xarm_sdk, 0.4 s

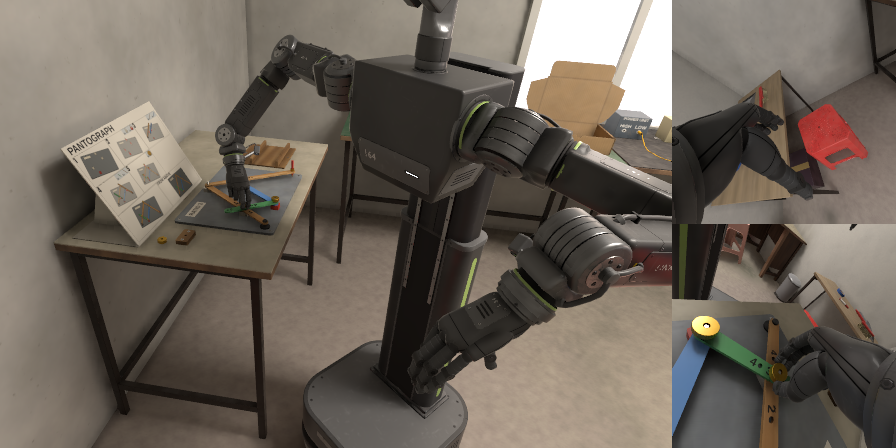R 191 -499 45, 0 0 -100, 34 94 0, 18, tips 7 24 103, 21 55 105, 5 54 105, -8 33 50, -18 33 44. L 398 371 279, 0 0 -100, -87 50 0, 81, tips 13 10 103, 18 -89 104, 3 -90 105, -11 -90 102, -24 -88 86. Base. Camera 764 539 699, -58 -63 -52, -76 65 6
right.set_servo_cartesian([191.5, -499.5, 44.9, 179.9, 0.0, 160.2])
right.set_gripper_position(194)
right.move_thumb(7.2, 23.5, 103.4)
right.move_index(20.8, 55.2, 105.2)
right.move_middle(4.6, 53.9, 104.8)
right.move_ring(-8.3, 33.2, 49.5)
right.move_little(-18.3, 33.2, 44.2)
left.set_servo_cartesian([397.8, 370.9, 278.5, -180.0, 0.0, -119.9])
left.set_gripper_position(850)
left.move_thumb(12.6, 10.3, 103.3)
left.move_index(17.7, -89.1, 104.2)
left.move_middle(3.4, -89.6, 105.2)
left.move_ring(-10.5, -90.1, 102.1)
left.move_little(-23.7, -87.9, 85.7)
base.move(0.0, 0.0, 0.0)

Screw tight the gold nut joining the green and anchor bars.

right.set_servo_cartesian([191.4, -499.2, 45.3, 179.9, -0.2, 213.5])
right.set_gripper_position(251)
right.move_thumb(8.3, 21.2, 103.6)
right.move_index(20.7, 58.4, 105.2)
right.move_middle(4.6, 56.4, 104.8)
right.move_ring(-8.4, 33.1, 49.7)
right.move_little(-18.0, 33.7, 44.1)
